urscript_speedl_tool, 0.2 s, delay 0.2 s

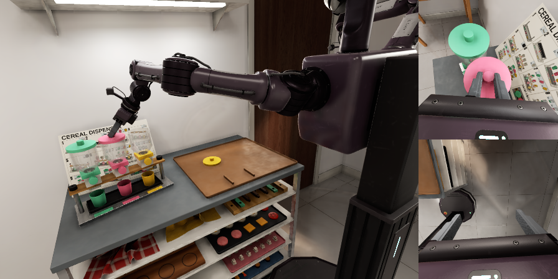R 697 145 1158, 0 100 0, 86 0 52, 110. L -410 250 796, -67 74 -8, -13 -1 99, 22. Base. Camera 1355, -3 36 93, 100 8 0

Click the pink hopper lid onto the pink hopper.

speedl(in_tool([0.002, -0.006, -0.002, 0.00, 0.00, 0.00]), a=5) # right
rq_move(0) # right
speedl(in_tool([0.016, -0.002, -0.014, -0.02, 0.01, 0.01]), a=5) # left
rq_move(167) # left
set_base([0.000, 0.000, 0.00])
